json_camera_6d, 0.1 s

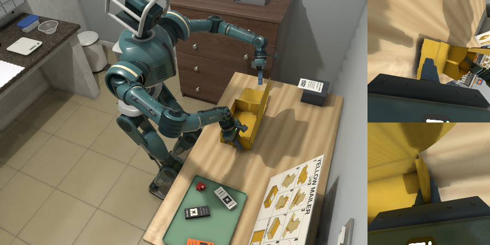R 264 103 1385, 49 67 56, -41 74 -54, 9. L 409 -214 1582, 3 99 14, -37 14 -92, 0. Base. Camera 1153, -8 -66 -75
{"right": {"position": [0.264, 0.103, 1.385], "rotation": [0.773, -0.034, -0.633, -0.407, 0.739, -0.536], "gripper": 0.009}, "left": {"position": [0.409, -0.214, 1.582], "rotation": [0.927, 0.025, -0.374, -0.373, 0.142, -0.917], "gripper": 0.000}, "base": [0.000, 0.000, 0.000]}

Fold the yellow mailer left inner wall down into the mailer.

{"right": {"position": [0.264, 0.108, 1.389], "rotation": [0.750, -0.047, -0.660, -0.402, 0.760, -0.511], "gripper": 0.000}, "left": {"position": [0.417, -0.203, 1.611], "rotation": [0.929, 0.015, -0.371, -0.370, 0.127, -0.921], "gripper": 0.000}, "base": [0.000, 0.000, 0.000]}
